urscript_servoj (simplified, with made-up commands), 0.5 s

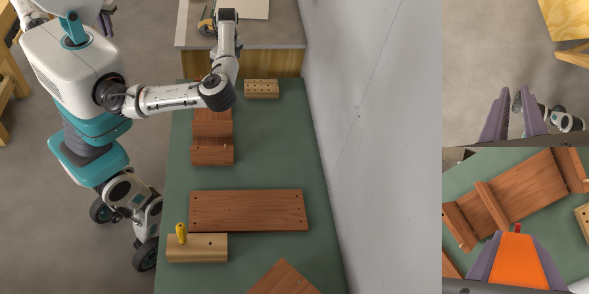R joints 127 57 -113 104 -69 94 125, 431 -299 263, 0 0 -100, 99 16 0, 42. L joints 98 83 -90 121 -85 96 69, 356 375 178, 1 0 -100, 50 -87 0, 18. Torso joints 368. Base. Camera -302 -1020 1180, 43 45 -78, 71 -70 -1
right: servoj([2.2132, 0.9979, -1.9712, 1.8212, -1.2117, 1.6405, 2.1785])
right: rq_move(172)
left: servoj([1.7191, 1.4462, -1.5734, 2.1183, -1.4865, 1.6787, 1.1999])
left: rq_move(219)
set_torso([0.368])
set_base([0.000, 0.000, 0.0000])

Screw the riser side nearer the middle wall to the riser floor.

right: servoj([2.2184, 1.0076, -1.9694, 1.8288, -1.2132, 1.6421, 2.1786])
right: rq_move(191)
left: servoj([1.7207, 1.4416, -1.5714, 2.1214, -1.4851, 1.6821, 1.2078])
set_base([0.044, 0.003, 0.1162])
